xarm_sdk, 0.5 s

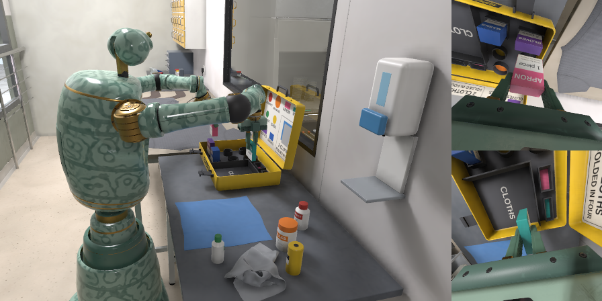R 562 -122 170, 1 0 -100, 99 -14 1, 17. L 521 185 182, 42 -6 -91, 15 99 1, 56. Base. Camera -56 -1227 663, 38 84 -38, 91 -40 3
right.set_servo_cartesian([562.1, -122.4, 169.8, 179.2, -0.2, 81.8])
right.set_gripper_position(135)
left.set_servo_cartesian([521.4, 184.7, 181.7, 179.6, 25.1, 171.4])
left.set_gripper_position(430)
base.move(0.0, 0.0, 0.0)

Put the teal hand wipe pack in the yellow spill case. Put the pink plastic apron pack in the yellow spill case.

right.set_servo_cartesian([601.1, -129.0, 160.1, 179.1, -0.3, 81.5])
right.set_gripper_position(98)
left.set_servo_cartesian([521.4, 184.4, 181.8, 179.6, 25.1, 171.3])
left.set_gripper_position(393)
base.move(0.0, -0.1, 0.0)
